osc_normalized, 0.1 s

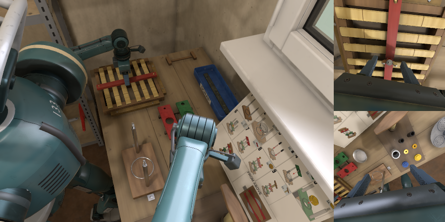R 416 -18 272, 0 0 -100, 0 -100 0, 110. L 172 532 61, 0 0 -100, 21 -98 0, 64. Base. Camera 364 -245 845, 0 60 -80, 100 2 1

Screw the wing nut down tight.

[0.000, 0.000, 0.000, 0.000, 0.000, 0.000, -1.00, 0.000, 0.000, 0.000, 0.001, 0.001, 0.329, 0.48, 0.000, 0.000, 0.000]
